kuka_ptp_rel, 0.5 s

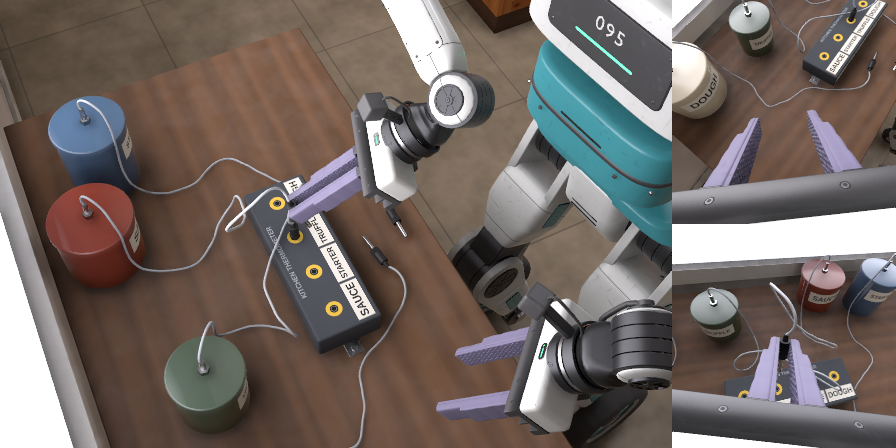R joints 117 10 -113 104 -110 89 120, 548 -89 220, 65 -34 -68, -46 -89 0, 13. L joints 108 65 -103 105 -71 56 -19, 523 213 204, 33 -48 -81, -82 -57 0, 60. Torso joints 341. Camera 849 465 1110, -30 -47 -83, -83 55 -1

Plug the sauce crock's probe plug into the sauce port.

R: PTP_REL {A1 -7.62, A2 -14.03, A3 -14.22, A4 7.64, A5 -28.95, A6 3.96, A7 18.69}
R: GRIP(0.3)
L: PTP_REL {A1 -0.04, A2 0.02, A3 -0.02, A4 -0.03, A5 0.02, A6 -0.03, A7 -0.07}
